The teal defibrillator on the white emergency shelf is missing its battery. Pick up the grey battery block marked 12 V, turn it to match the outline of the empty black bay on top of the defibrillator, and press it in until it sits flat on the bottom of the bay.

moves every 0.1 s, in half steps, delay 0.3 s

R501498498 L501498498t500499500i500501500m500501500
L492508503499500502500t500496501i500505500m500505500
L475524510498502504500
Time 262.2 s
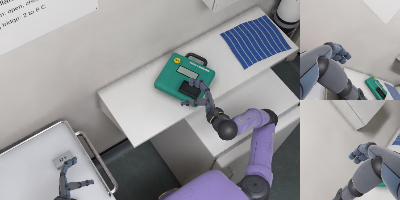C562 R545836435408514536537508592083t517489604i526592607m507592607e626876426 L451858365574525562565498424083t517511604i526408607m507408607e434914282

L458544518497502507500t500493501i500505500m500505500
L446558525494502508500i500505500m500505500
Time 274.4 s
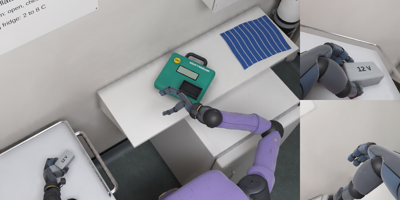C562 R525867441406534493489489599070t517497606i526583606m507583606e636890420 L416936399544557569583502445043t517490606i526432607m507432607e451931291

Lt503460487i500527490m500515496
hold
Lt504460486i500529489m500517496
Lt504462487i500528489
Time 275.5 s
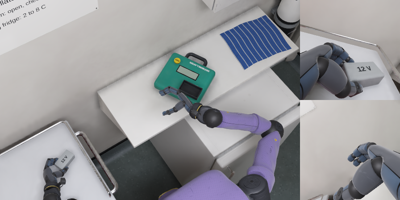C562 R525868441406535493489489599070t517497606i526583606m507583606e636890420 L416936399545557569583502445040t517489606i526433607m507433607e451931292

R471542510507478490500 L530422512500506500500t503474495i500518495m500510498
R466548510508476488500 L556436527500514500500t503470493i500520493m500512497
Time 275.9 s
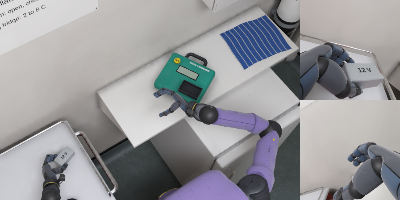C562 R520874443410540484477487596070t517497606i526583606m507583606e635891420 L417923399545557569583502445041t516490606i526434607m507434607e449929293

R463550509506474487500 L589488541502520501500m500511497
R459552507508472488500 L591490541500520500500t503472494i500519494
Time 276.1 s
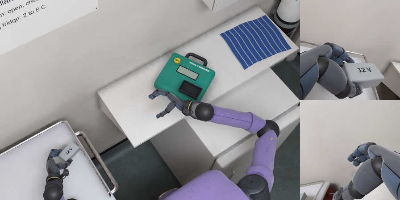C562 R516880444414545477467485593070t517497606i526583606m507583606e633891421 L424918403549558566580502439040t516489606i526434607m507434607e448928296

R456552503508474488500 L588490542500518500500t503473494i500518494m500510497
R454550498508478488500 L585492541501518498500t503475495i500517495m500509498
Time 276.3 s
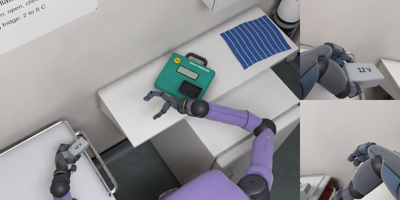C562 R512886445419550470457485589070t517497606i526583606m507583606e629891422 L434917408553557562575502434040t516489606i526434607m507434607e449928300

R453544491507484490500 L580492536501518498500t503476495i500516495
R455538483505490494500e453510506 L571492532500516500500t503477496i500515496
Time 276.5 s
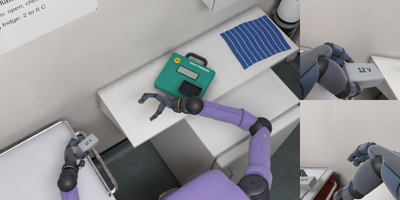C562 R507892446425554463448485584070t517497606i526583606m507583606e625891424 L444916413557558558570502429040t516489606i526434607m507434607e452928305

R459528478504494497500e461508503 L562490528502514501500m500508498
R465522476 L555492524502512501500t503478496
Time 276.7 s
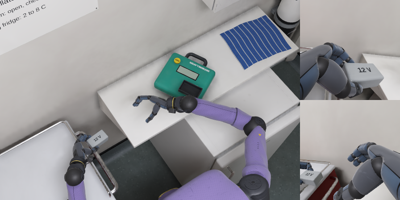C562 R502898445430558459441485579070t517497606i526583606m507583606e619892425 L453915417562557554565501424040t516490606i526434607m507434607e454928309

R469516476 L546492520501510498500e508490524
R475512479 L537494515501508498500t503477496m500509498e494484517
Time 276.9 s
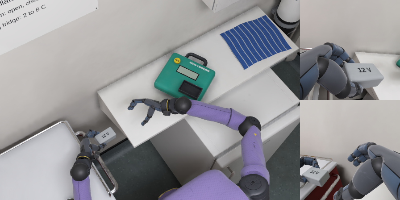C562 R497902444432560457438485577070t517497606i526583606m507583606e615893425 L460915421564558550561502421040t516490606i526434607m507434607e456927313

R483506485 L524496509t503475495i500516495e489484510
R493502492 L510496503500502500500t503474495i500517495
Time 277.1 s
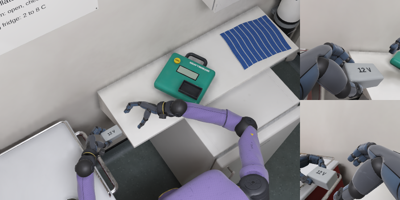C562 R493904441433560457437485576070t517497606i526583606m507583606e611894425 L466914424566558548557502418040t516490606i526434607m507434607e458927316

L504496497m500510498
hold
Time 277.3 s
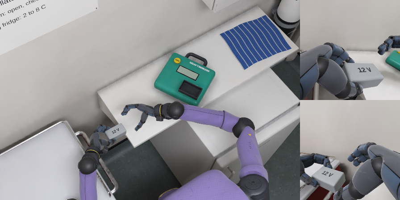C562 R491906439433560457437484576070t517497606i526583606m507583606e609895425 L469914426568557546555502417040t517490606i526434607m507434607e458925318

hold
hold
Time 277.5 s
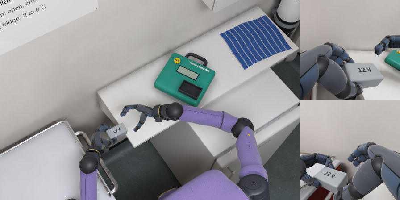C562 R490906439433560457437485577070t517497606i526583606m507583606e608896425 L470914426568557546555502416040t517490606i526434607m507434607e457925318

hold
R503496495
R503494495
hold
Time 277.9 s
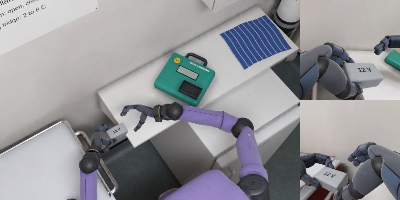C562 R490906439433560457437485577070t517497606i526583606m507583606e608896425 L470914426568557546555502416040t517490606i526434607m507434607e457925318

hold
hold
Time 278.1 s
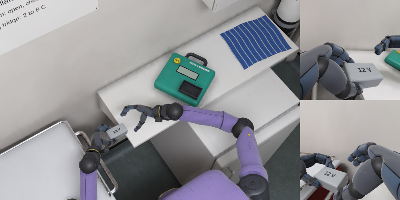C562 R491906439433560457437485576070t517497606i526583606m507583606e608896425 L470914426568557546555502416040t517490606i526434607m507434607e457925318

R486504487498500504500
R472512480494502508500
R466518475493502510500
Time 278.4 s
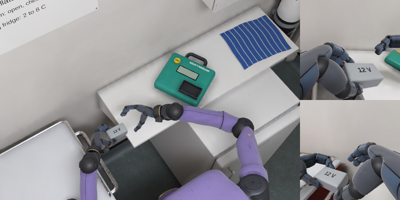C562 R491906439433560457437485577070t517497606i526583606m507583606e608896425 L470914426568557546555502416040t517490606i526434607m507434607e457925318

R465516476496502509500
R467512476497502505500
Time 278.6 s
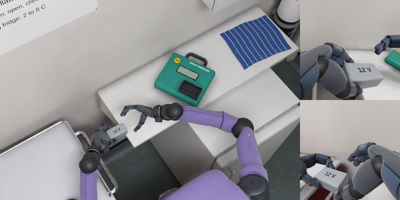C562 R490906438432559457438484577070t517497606i526583606m507583606e607896425 L470914426568557546555502416040t517490606i526434607m507434607e457925318

R471508477498502504500
R477504482
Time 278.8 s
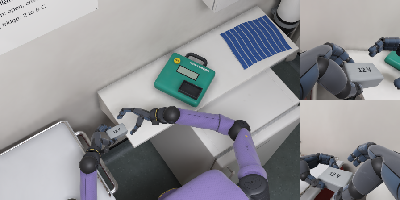C562 R486908436430556456439484578070t517497606i526583606m507583606e604900424 L470914426568557546555502416040t517490606i526434607m507434607e457925318

R482502487
R491500491
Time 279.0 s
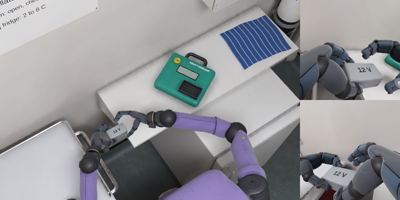C562 R482910433428554455440484578070t517497606i526583606m507583606e601902422 L470914426568557546555502416040t517490606i526434607m507434607e457925318

R498498495
hold
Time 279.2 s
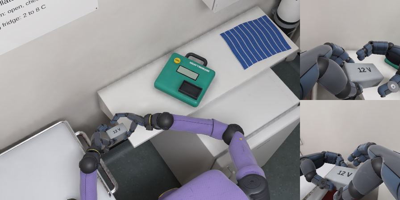C562 R479911432428553456440484578070t517497606i526583606m507583606e599904421 L470914426568557546555502416040t517490606i526434607m507434607e457925318

hold
R501498498
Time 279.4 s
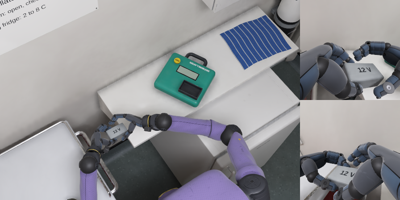C562 R478911431428553456440484578070t517497606i526583606m507583606e597904421 L470914426568557546555502416040t517490606i526434607m507434607e457925318

R503500499t500506500i500494500m500494500
Rt500512500i500488500m500488500
Rt500512500i500488500m500488500
Rt500511500i500488500m500488500
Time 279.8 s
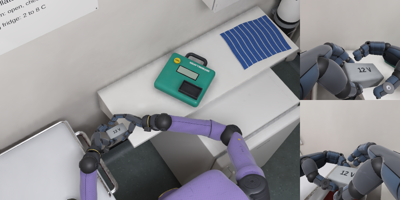C562 R478911431428553456440484578070t517497606i526583606m507583606e597904421 L470914426568557546555502416040t517490606i526434607m507434607e457925318

Rt500500499i500499500m500499500
Rt500509499i500493499m500497499
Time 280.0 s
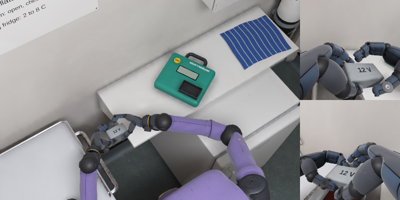C562 R478912431428553456440484578060t517503606i526578607m507578607e598905421 L470914426568557546555502416040t517490606i526434607m507434607e457925318

Rt502524496i500484496m500492499
Rt503537489i500474491m500486497
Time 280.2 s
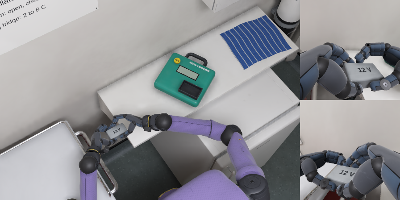C562 R478912431428553456440484578045t517510606i526570607m507570607e598905421 L470914426568557546555502416040t516490606i526434607m507434607e457925318

Rt503537488i500474491m500486497
Rt503539486i500471489m500483496
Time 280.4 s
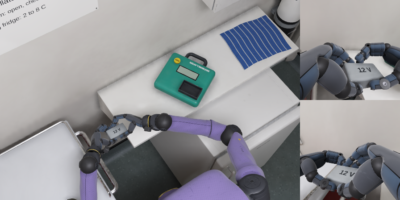C562 R478912431428553456440484578044t517511605i526570606m507570606e598905421 L470914426568557546555502416040t516490606i526434607m507434607e457925318

Rt502538487i500472490
Rt502535488i500474491m500485496 Lt504475495
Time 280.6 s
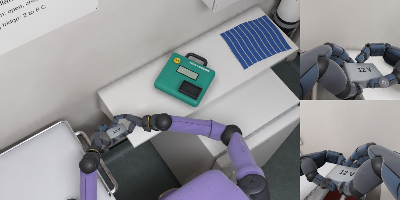C562 R478912431428553456440484578039t518514605i526568606m507568606e598905421 L470914426568557546555502416040t517490606i526434607m507434607e457925318

Rt501531491i500478493m500488497
Rt500524494i500483495m500490498 Lt503481497i500513496m500507498
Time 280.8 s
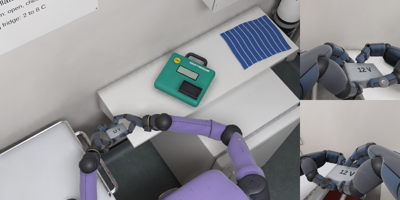C562 R478912431428553456440484578038t518514605i526568606m507568606e598904421 L470914426568557545555501416040t517490606i526434607m507434607e457925318

Rt499519496i500486497m500492499 Lt501494499i500504499m500502499
Rt499516497i500488497m500493499 Lt500501500i500499500m500499500
Rt499515498i500489498m500494499 Lt500503500i500497500m500497500
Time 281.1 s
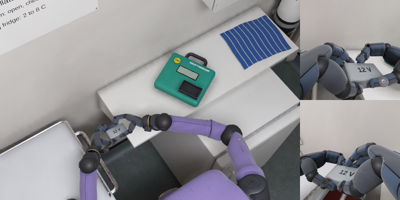C562 R478912431428553456440484578038t518514606i526567606m507567606e598904421 L470914426568557545554501416040t517490606i526434607m507434607e457925318

Lt500505500i500495500m500495500
Rt499520496i500485496m500492498 Lt500511500i500486500m500487500
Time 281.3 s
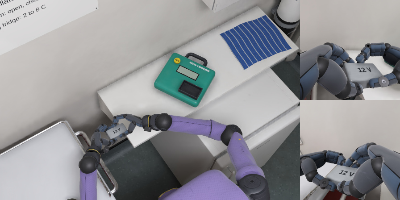C562 R478912431428553456440484578039t518513606i526567606m507567606e598904421 L470914426568557545554502416041t517490606i526434607m507433607e457924318

Rt500525494i500483495m500490498 Lt500509500i500489500m500489500
Rt500528493i500481494 Lt500504500
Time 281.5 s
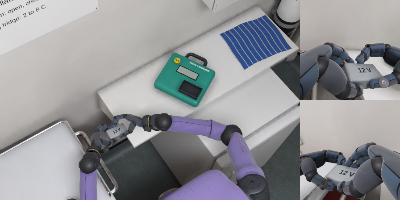C562 R478912431428553456440484578039t518513606i526567607m507567607e598904421 L470914426568557546554502416045t516492605i526432607m507432607e457924318

Rt501529492i500480494m500489498 L499498497
L482496487
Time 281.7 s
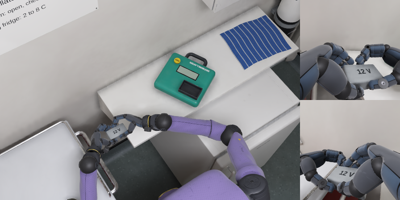C562 R478912431428553456440484578039t517512606i526567607m507567607e598905421 L470914426568557546555502416054t516496606i526427607m507427607e457925318

R504496500t500528493 L464492474
R520494510t499526493i500481494 L447486462
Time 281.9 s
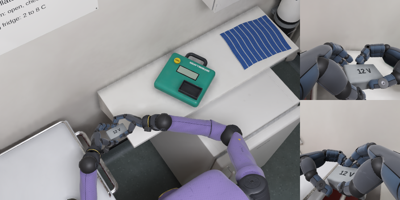C562 R478912431428553456440484578039t517513606i526567606m507567606e598905421 L470914426568557546555502416065t516501606i526420607m507420607e457925318

R541492522t499525494i500482495m500490498 L438480457
R561492536500508500500t499523495i500484496m500491499 L438474459
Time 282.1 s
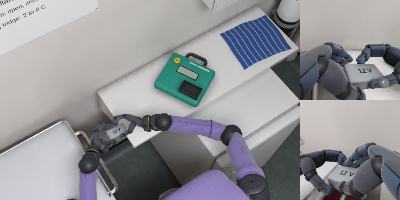C562 R478912431428553456440484578038t518513606i526567607m507567607e598905421 L469914425568557546555502416065t516501606i526420607m507420607e456924318

R574496544500516500500t499521495i500485496m500492498e564494502 L445472462
R581496552500524500500t498520496i500486496 L452470466
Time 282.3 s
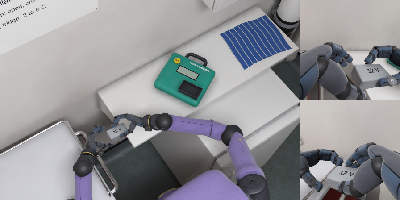C562 R479912432428553456440484578038t518513606i526567607m507567607e599904421 L463913421568557546555502416065t516500606i526420607m507420607e453924314

R584496556501530498500t498519496m500492498 L458472471
R584498556499532497500 L465476476
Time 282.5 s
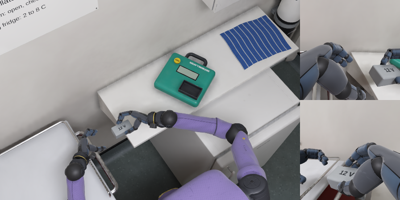C562 R485911436427553457442484580038t518513606i526567607m507567607e605903422 L456911417568557546555502416065t516500606i526420607m507420607e449923311

R585498554499532497500t499521495i500485496 L474482481
R584498556501534498500t500523495i500484496m500492498 L485488489
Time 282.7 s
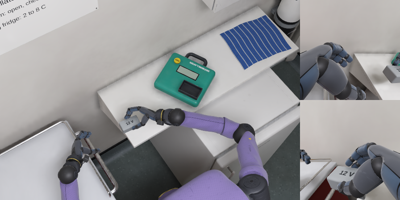C562 R494911442423553464449484584039t518513606i526567607m507567607e612903422 L451908413568557546554502416065t516500606i526420607m507420607e446921309

R584498556501534498500t500525494i500483495m500491498
R582500555499534497500t500527494i500482495m500490498e545496484
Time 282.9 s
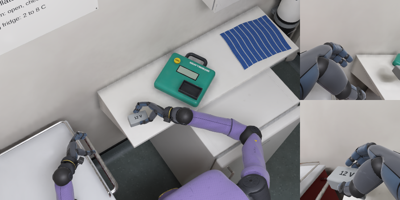C562 R503911449420554473459485590039t517512606i526567607m507567607e619905420 L447905411568557546554502416065t516500606i526420607m507420607e444920307

R582500555499534497500
R582498555501534498500
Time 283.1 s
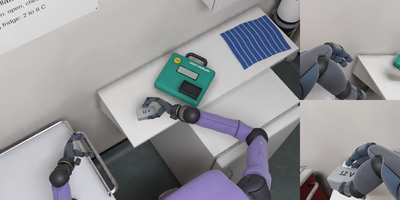C562 R512912456418555484471485595039t517512605i526567607m507567607e626906417 L445904409568557546554502416065t516500606i526420607m507420607e443919306

R582498555501532498500t500526494
R581498557502532496500
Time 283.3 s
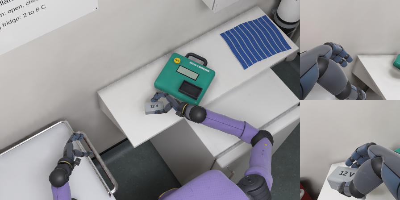C562 R521912463417555494483485597039t517513605i526567607m507567607e631905415 L445904409568557546554502416065t516500606i526420607m507420607e443919306

R580498556500534496500t500524494i500484495m500491498e524492492
R575498552499532497500t500523495e519492493
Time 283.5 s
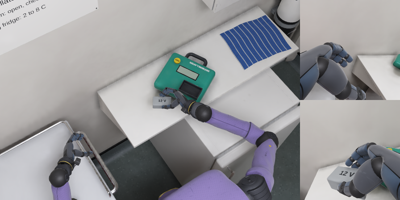C562 R530912469417556504496486599039t517513606i526567607m507567607e636905414 L445904409568557546554502416065t516500606i526420607m507420607e443919306

R569498546501528498500m500492498e514494493
R561498540501524498500i500484496e509498495
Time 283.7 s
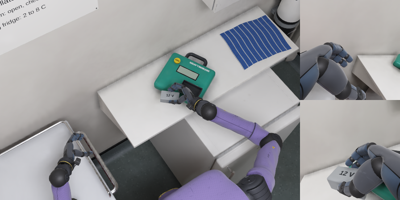C562 R539912476419557514507485599039t517513606i526567607m507567607e639905412 L445904409568557546554502416065t516500606i526420607m507420607e443919306

R552498534501522498500e505498498
R543498530501520498500
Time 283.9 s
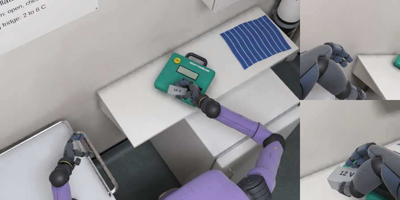C562 R547913482422558524519486597039t517513606i526567607m507567607e642904411 L445904410568557545554502416065t516500606i526420607m507420607e443919306

R535496524500516500500
R521496512
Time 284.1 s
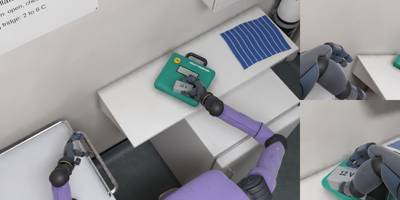C562 R554913488425558531528485595039t517513606i526567607m507567607e643903410 L445904410568557546554502416065t516500606i526420607m507420607e443919306

R508496502
R502496496501500498500
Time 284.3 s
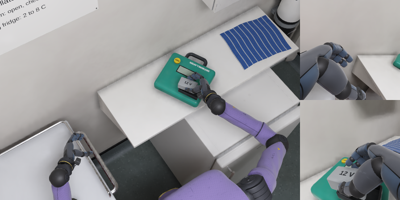C562 R558913491427558537535485593039t517513606i526567607m507567607e644903410 L445904410568557546554502416065t516500606i526420607m507420607e443919306

hold
hold
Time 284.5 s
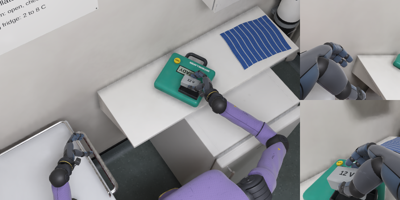C562 R561913493429558539538486591039t517513606i526567607m507567607e644903410 L445904410568557546554502416065t516500606i526420607m507420607e443919306

hold
hold
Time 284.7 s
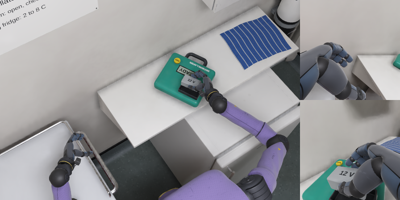C562 R561913493429558539538485591039t517513606i526567607m507567607e644903410 L445904410568557546554502416065t516500606i526420607m507420607e443919306

hold
R497494496
hold
R499496497
hold
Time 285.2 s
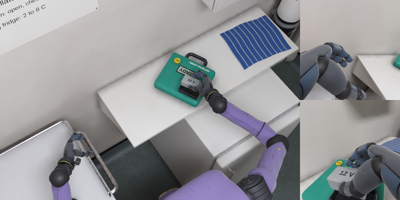C562 R561913493429559539538485591039t517513606i526567607m507567607e644903410 L445904410568557546554502416065t516500606i526420607m507420607e443919306

hold
R504500487503502504500
